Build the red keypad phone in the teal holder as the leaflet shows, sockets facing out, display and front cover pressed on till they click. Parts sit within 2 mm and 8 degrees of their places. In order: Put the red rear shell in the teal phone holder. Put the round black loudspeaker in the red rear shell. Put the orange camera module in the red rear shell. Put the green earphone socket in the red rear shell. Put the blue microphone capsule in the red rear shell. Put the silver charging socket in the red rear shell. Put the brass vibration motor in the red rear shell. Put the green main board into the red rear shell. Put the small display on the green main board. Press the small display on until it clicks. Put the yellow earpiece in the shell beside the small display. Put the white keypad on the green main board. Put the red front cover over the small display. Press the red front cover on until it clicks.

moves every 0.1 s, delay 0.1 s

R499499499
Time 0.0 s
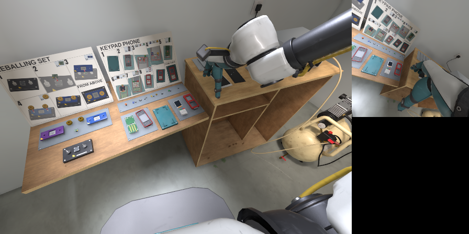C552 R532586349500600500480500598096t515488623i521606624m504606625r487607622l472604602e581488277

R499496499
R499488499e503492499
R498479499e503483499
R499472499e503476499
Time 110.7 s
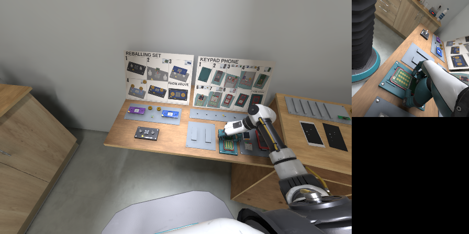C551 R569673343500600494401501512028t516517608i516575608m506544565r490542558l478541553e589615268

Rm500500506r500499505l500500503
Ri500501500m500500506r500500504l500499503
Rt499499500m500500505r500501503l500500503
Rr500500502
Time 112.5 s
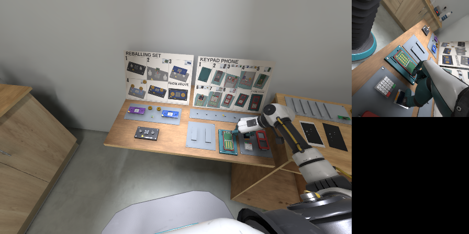C551 R588668349508597521401507508025t516519606i516574607m506543573r490540565l479539559e602605263

R514509504506499498500i500501500
R504512501503500499500
R499510500
R499505500
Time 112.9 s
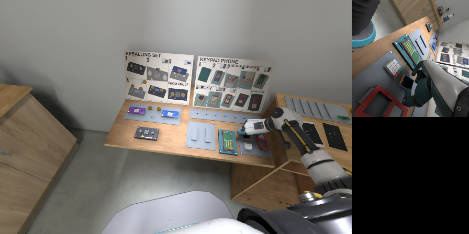C551 R595672352510594532401508506025t517519606i517575607m506543574r490540566l479539560e603604262

hold
hold
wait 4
R499499499
R499500499
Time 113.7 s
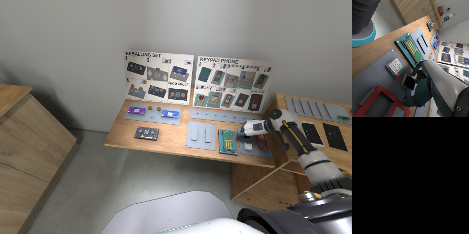C551 R595673352510594532401508506025t517519606i517575607m506543574r490540566l479539560e603605262

R499501499
R499502499
hold
R498500500499500499500
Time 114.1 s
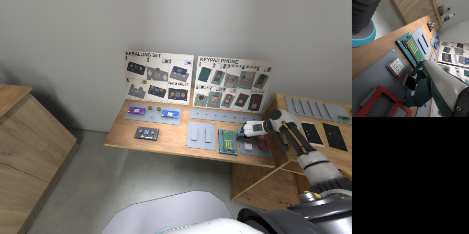C551 R595675352510594532401508506025t517519606i517575607m506543574r490540566l479539560e602605262

hold
R499499499500500500500
hold
hold
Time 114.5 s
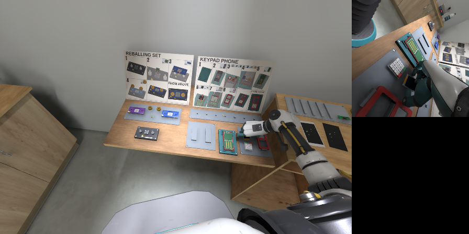C551 R595675352510594532401509506025t517519606i517575607m506543574r490540566l479539560e602606262

R499498500
Rt500504500i500495500
hold
Ri500495500
Rt500502500i500496500
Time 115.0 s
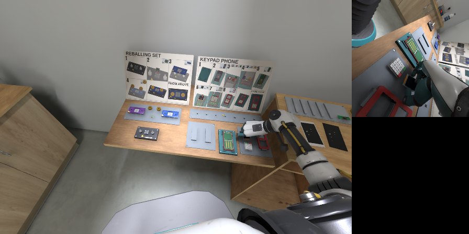C551 R595675352510594532401509506020t517522606i517571607m506544574r490540566l479539560e602606262

Rt500498500i500498500
Rt500500499m500500499r500500499l500500499
Rt500503499i500498499m500500497r500500497l500500497
Rt500503499
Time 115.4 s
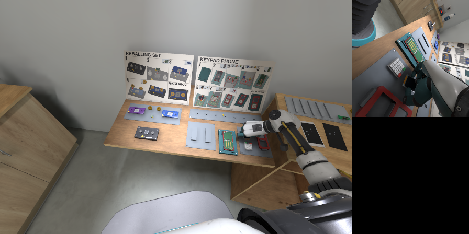C551 R595675352510594532401509506020t517521606i517569607m506544574r490540566l479539560e602606262

Rt500504499i500496499m500500497r500500497l501500497
Rt500503499i501496499m500500497r500500497l501501498
Rm500500497l501501498
Rm500500497r500500497l500500498
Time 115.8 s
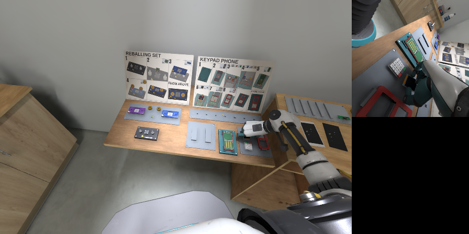C551 R595675352510594532401509506019t517523607i517569608m506544570r490540562l479540556e602606262

hold
Rm500500497r500501498l500501498
R499497499
R498494499
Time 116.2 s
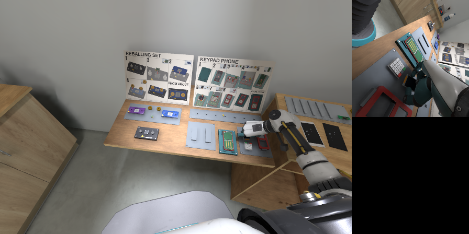C551 R595675352510594532401509506019t517523607i517569608m506544566r490541559l479541553e602606262

R496488499498500500500
R491482499496501500500
R479479499491502501500m500501500r500501499
R465481498486504503500
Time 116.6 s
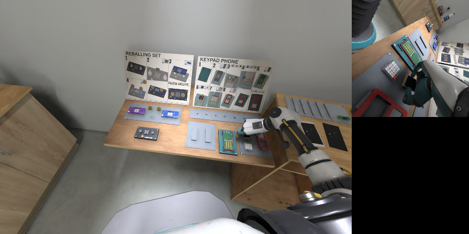C551 R593670351510595528401509507019t517523607i517569608m506544565r490541559l479541553e603604262

R453486498481506505500
R451493497479506505500
R458500498482505504500
R469505498486504503500
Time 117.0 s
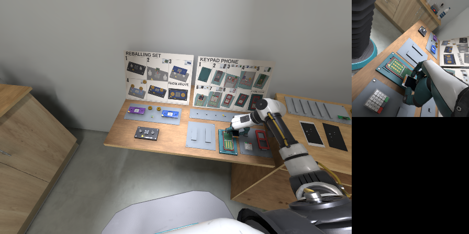C551 R575666349505600502401505512019t517523607i517570608m506545565r490542558l479541553e594610268

R483509498
R494511498497501500500
R499509499
R499505499500500500500
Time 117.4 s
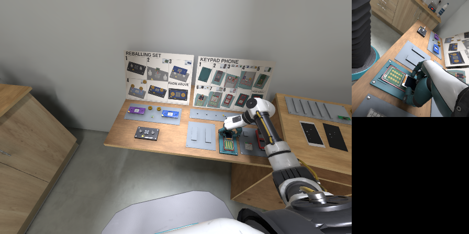C551 R570670348503600492401505515019t517523607i517570608m506545565r490542558l479541553e586615273

R499501499
hold
hold
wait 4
R500499500498500501500
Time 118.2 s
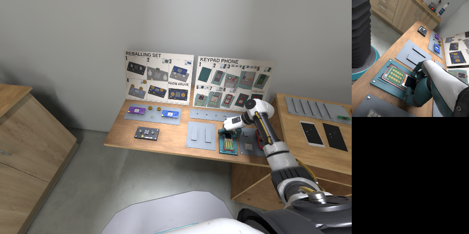C551 R569671348503600492401504515019t517523607i517570608m506545565r490542558l479541553e584615273

R500499500497500501500
R499498501496500501500
R499498500495500501500
R499499500
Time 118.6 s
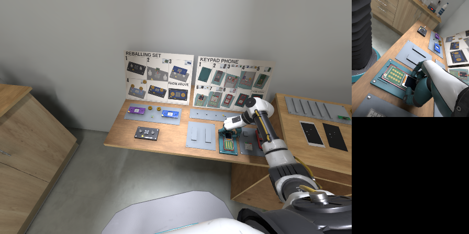C551 R570672349502599488401503515019t517523607i517570608m506545565r490542558l479541553e583615276

R499500499
hold
R500500499
hold
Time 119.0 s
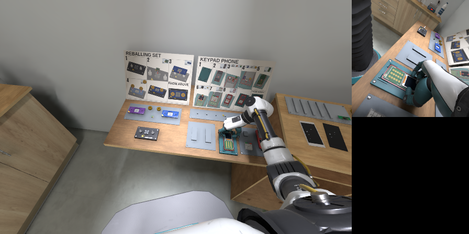C551 R570672349501599486401503514019t517523607i517570608m506545565r490542558l479541553e582614277

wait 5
Rt500501499i500498499
Rt500499500i500499500
Rt500498500i500502500
Rt500497500i500503500
R499498499
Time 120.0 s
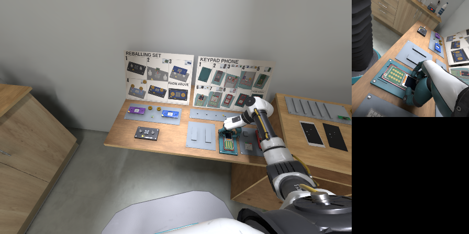C551 R570672349501599486401503514020t517522606i517570608m506545565r490542558l479541553e582614278

Ri500502500m500500502r500500502l500500502
Ri499501500m500499505r500498503l500499502
Rm500500506r500497504l501497503
Rm500500505r500498504l500498503
